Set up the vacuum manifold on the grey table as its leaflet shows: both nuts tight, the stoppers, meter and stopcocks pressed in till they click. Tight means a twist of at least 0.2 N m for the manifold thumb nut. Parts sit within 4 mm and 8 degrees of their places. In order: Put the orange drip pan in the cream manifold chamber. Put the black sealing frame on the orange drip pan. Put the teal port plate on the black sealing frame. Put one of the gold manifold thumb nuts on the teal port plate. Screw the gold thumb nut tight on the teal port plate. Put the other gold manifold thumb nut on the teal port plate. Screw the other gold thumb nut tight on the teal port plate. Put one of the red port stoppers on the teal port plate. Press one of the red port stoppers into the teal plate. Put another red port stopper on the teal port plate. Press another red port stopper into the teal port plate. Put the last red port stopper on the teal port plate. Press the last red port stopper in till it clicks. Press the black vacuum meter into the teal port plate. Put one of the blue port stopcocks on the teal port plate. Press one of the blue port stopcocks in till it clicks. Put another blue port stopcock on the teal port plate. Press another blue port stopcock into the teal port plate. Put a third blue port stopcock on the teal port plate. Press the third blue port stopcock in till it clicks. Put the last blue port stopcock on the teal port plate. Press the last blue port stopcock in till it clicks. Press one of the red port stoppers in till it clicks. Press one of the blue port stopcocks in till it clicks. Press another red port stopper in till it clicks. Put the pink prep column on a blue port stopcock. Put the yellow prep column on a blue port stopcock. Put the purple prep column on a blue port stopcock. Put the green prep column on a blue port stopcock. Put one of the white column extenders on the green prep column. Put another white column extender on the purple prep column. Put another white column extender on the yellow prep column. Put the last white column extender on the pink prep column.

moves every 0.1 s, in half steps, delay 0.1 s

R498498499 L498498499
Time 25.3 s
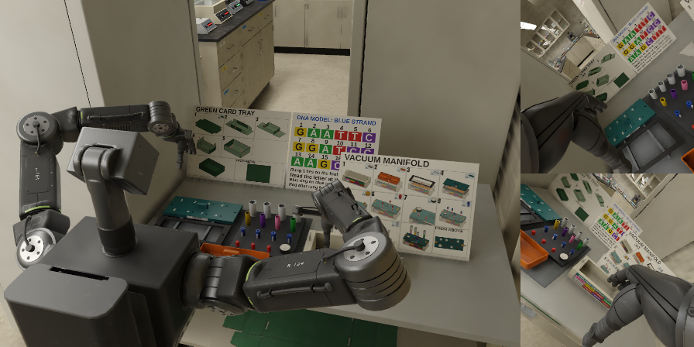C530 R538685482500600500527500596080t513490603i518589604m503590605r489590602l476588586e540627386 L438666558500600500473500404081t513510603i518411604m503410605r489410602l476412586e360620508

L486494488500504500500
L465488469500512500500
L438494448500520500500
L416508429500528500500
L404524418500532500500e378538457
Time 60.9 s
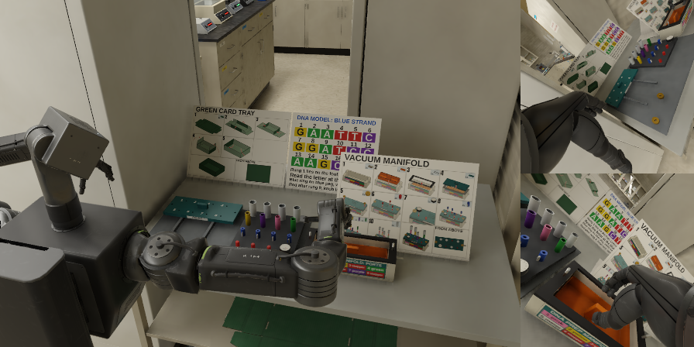C530 R545714524506599511530488594034t513516605i519563605m505563606r492534555l482533550e522662424 L371679546500600500433500426081t513510603i518411604m503410605r489410602l476412586e282645509

R389498577497498503500e503476582
R390502575497498503500e501474588
R390504575e495474599
R390506575496500502500
R388506574
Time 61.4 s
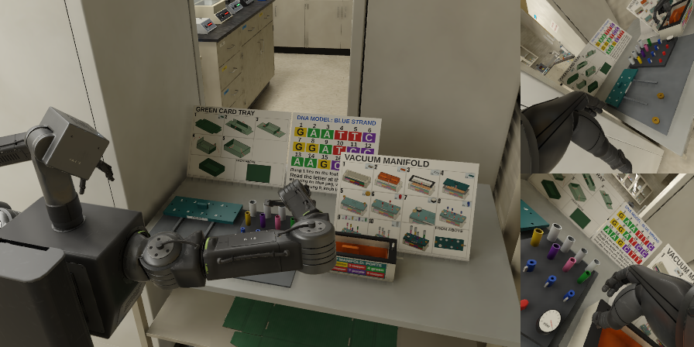C530 R520714542504600508529491595034t513516605i519563605m505563606r492534555l482533550e523657442 L371679546500600500433500426081t513510603i518411604m503410605r489410602l476412586e282645509

R390506575496498502500
R390506575
R390506575497498503500e458492612
R390506575e450492609
R391506574499500502500e443494605
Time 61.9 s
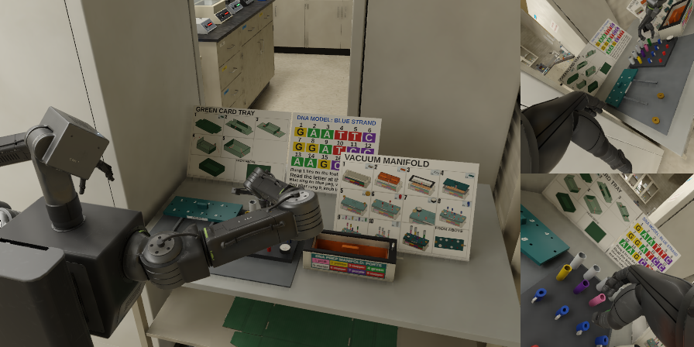C530 R496716559503600505529494596034t513516605i519563605m505563606r492534555l482533550e517654466 L370679546500600500433500426081t513510603i518411604m503410605r489410602l476412586e282645509

R390506575499498502500e434498604
R391506574499498502500
R391508574497498503500
R391508574
R391508574497500500500e401514587
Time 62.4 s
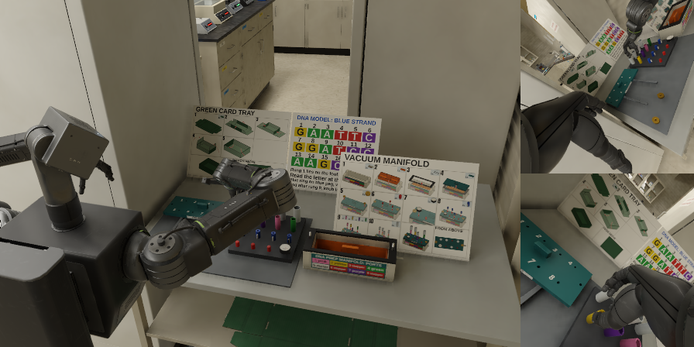C530 R471717577502600503528497596034t513516605i519563605m505563606r492534555l482533550e502654489 L370679546500600500433500426081t513510603i518411604m503410605r489410602l476412586e282645509

R393508575499500502500e394516579
R393512575499500502500
R397516573499498502500
R415528560
R439538543
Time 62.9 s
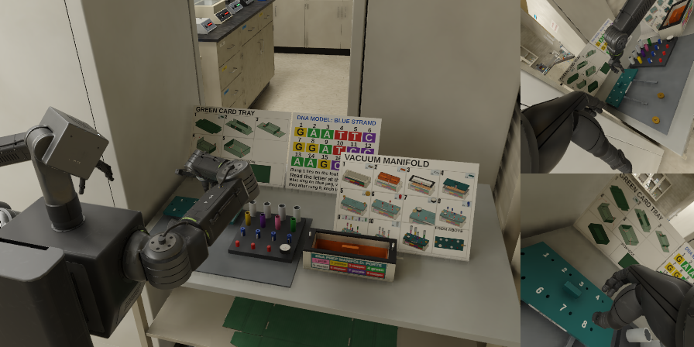C530 R449720592500600500528500596034t513516605i519563605m505563606r492534555l482533550e478659507 L370679546500600500433500426081t513510603i518411604m503410605r489410602l476412586e282645509

R468532523
hold
hold
R503498497
R503498497500500500500
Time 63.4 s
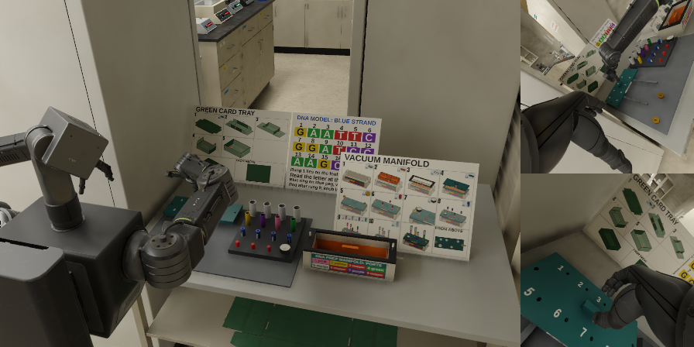C530 R438726600500600500527500596034t513516605i519563605m505563606r492534555l482533550e467665511 L370679546500600500433500426081t513510603i518411604m503410605r489410602l476412586e282645509

hold
hold
R504526495t500504500i501498500m500496500
R505550494t500506500i501495500m500494500
R505558494t500506500m500494500
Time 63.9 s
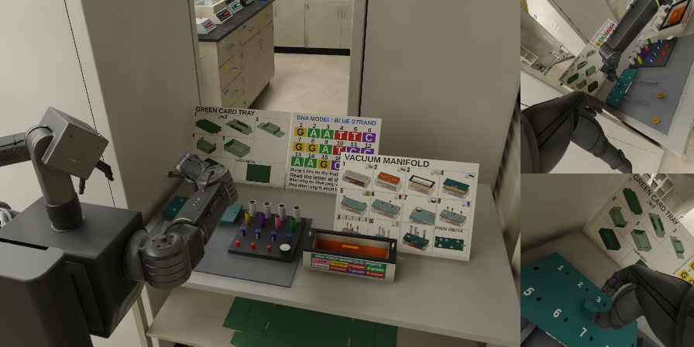C530 R438727600501600500527500596033t513517605i520563605m505562606r492534555l482533550e466665511 L370679546500600500433500426081t513510603i518411604m503410605r489410602l476412586e282645509

R503546497t500506500i500495500m500494500e484522500
R501526496t500505500i500495500m500494500e489512501
Rt500505500i500495500m500494500
Rt500505500i500495500m500494500
Rt500505500i500495500m500494500
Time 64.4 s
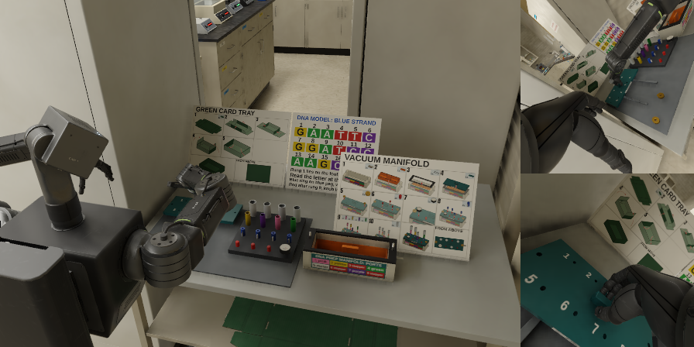C530 R438736600500600500527500596017t513525605i520555605m505553606r492534555l482533550e465670511 L370679546500600500433500426081t513510603i518411604m503410605r489410602l476412586e282645509

Rt500506499i500495500m500494499
Rt500501499i500495500m500499499
Ri500495500
Rt500511497i499496499m499493497
Rt502527489i497490495m499486493r500500498l500500498
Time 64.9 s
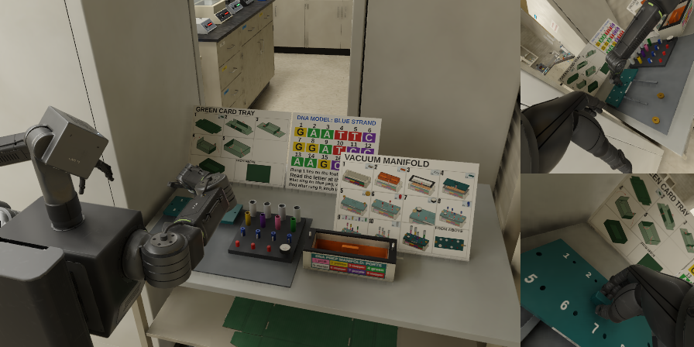C530 R439736600501600500527500596009t513527605i521549606m506550606r492534555l482533550e465670511 L370679546500600500433500426081t513510603i518411604m503410605r489410602l476412586e282645509

Rt505539479i496483491m498480489
Rt506541475i496481490m498479488r500500497
Rt506540475l501500498
Rr500500498
Rt506539475m498479487r500500498l501500498
Rr499500498l500500498
R503498497
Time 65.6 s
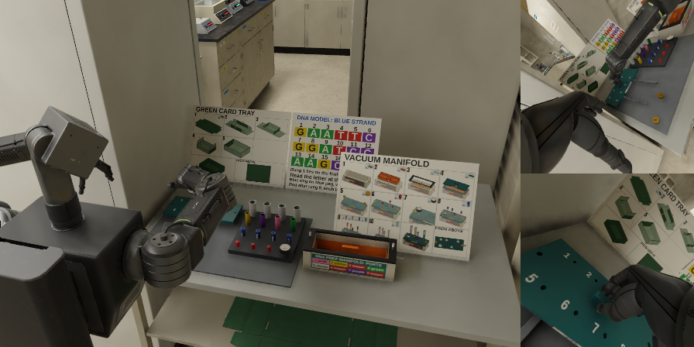C530 R438736600501600500527500596005t513530605i520548605m505548606r492534551l483533547e465670511 L370679546500600500433500426081t513510603i518411604m503410605r489410602l476412586e282645509

R505498497r500500498l500500498
hold
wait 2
Rr499501499l502498504
hold
Rl502498504
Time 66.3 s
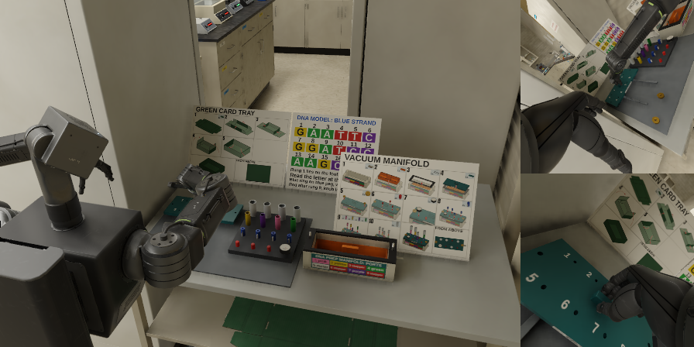C530 R439736600501600500527500596005t513530604i520548605m505548606r492534548l483532545e465670511 L370679546500600500433500426081t513510603i518411604m503410605r489410602l476412586e282645509

Rl502498504
hold
hold
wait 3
R501480496
R501462496
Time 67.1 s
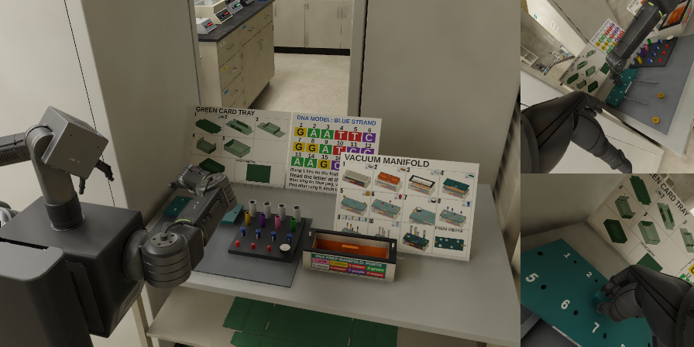C530 R439736600501600500527500596005t513530604i520548605m505548606r491534548l484529551e465670511 L370679546500600500433500426081t513510603i518411604m503410605r489410602l476412586e282645509

R504436495
R506416492
R516400487
R528396481e540442486
R543402473e552440478
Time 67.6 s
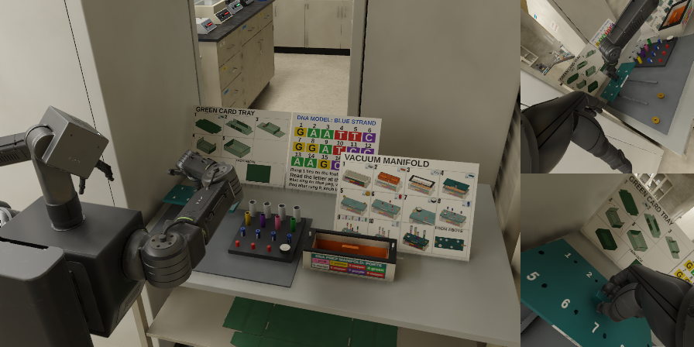C530 R441721598501600500527500596005t513530604i520548605m505548606r491534548l484529551e470663510 L370679547500600500433500426081t513510603i518411604m503410605r489410602l476412586e282645509

R556410463e563442466
R571424454e571450460
R580438449
R588454445
R592466444
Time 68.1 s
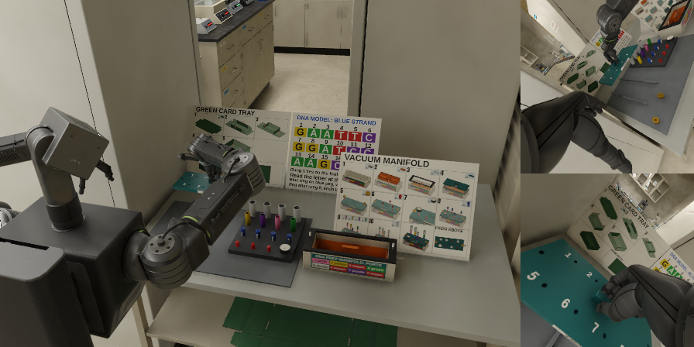C530 R455704590501600500528499596005t513530604i520549605m505548606r491534548l484529551e485651503 L370679547500600500433500426081t513510603i518411604m503410605r489410602l476412586e282645509

R596476442
R596484442e571492434
R595492440e565494432
R595496440e561500431
R596500439e557508430
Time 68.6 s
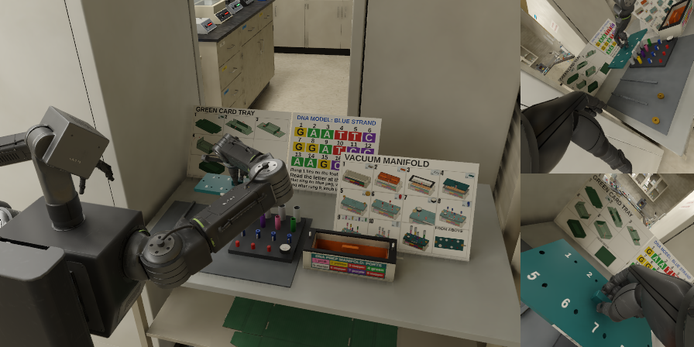C530 R476701578500600500527500596005t513530604i520549605m505548606r491534548l484529551e502648488 L370679546500600500433500426081t513510603i518411604m503410605r489410602l476412586e282645509

R596500442e551510431
R596502442500498500500e545510431
R595502440e542514429
R593502439e537512429
R595500440e531514433
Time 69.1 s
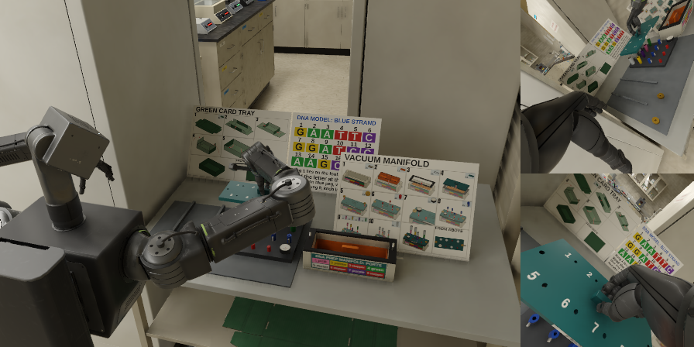C530 R497702565500600500527500596005t513530604i520549605m505548606r491534548l484529551e514650471 L370679546500600500433500426081t513510603i518411604m503410605r489410602l476412586e282645509

R594500442e526512436
R594500442e523516436
R594502442e519514438
R592502441e515514443
R594502442e512510448
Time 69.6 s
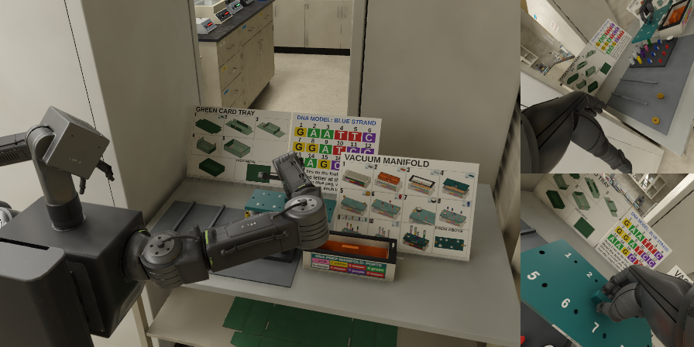C530 R519703552500600500526500596005t513530604i520549605m505548606r491534548l484529551e520653455 L371679546500600500433500426081t513510603i518411604m503410605r489410602l476412586e282645509

R594500442
R594502442
R592502441
R592504441
R591504442
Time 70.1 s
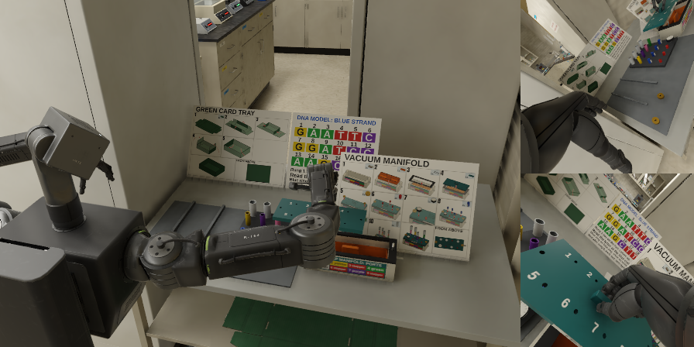C530 R540705539500600500526500596005t513530604i520549605m505548606r491534548l484529551e523657443 L371679546500600500433500426081t513510603i518411604m503410605r489410602l476412586e282645509

R589506444
R584510447
R565518458
R544524471
R520518485
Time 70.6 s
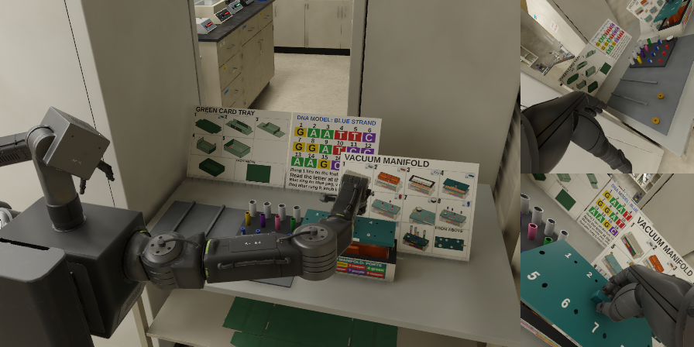C530 R558708529499600500526500596005t513530604i520549605m505548606r491534548l484529551e523659438 L371679546500600500433500426081t513510603i518411604m503410605r489410602l476412586e282645509

hold
hold
R497494497
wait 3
R496494499
R493494499
